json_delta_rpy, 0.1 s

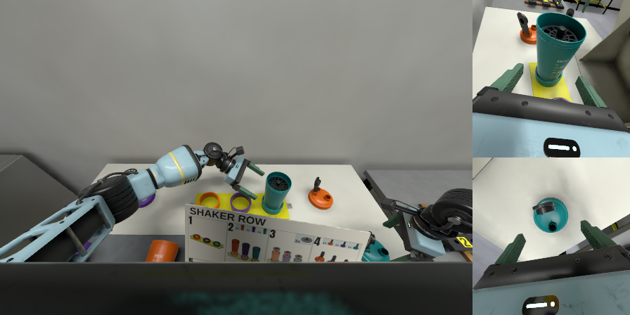R 253 -465 102, 0 0 -100, 89 -46 0, 110. L 455 -82 116, -30 -83 -47, -94 34 -1, 104. Base. Camera 102 0 615, 71 0 -71, 0 -100 0

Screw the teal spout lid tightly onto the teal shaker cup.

{"right": {"position": {"x": 0.3, "y": -0.2, "z": -1.9}}}
